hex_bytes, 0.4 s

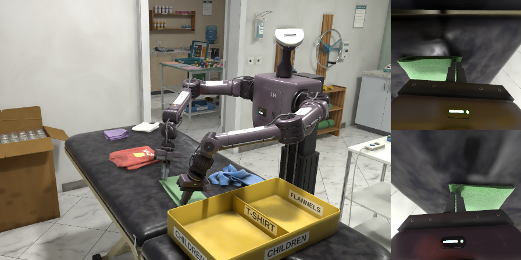R -133 710 1483, -9 91 -41, 90 25 35, 2. L -35 710 1257, -35 93 14, -85 -25 -46, 3. Base. Camera 1576, 0 31 95, 100 -2 0

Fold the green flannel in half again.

7FF8018068037F77FDD1C8008008007FE80A803D21800800800
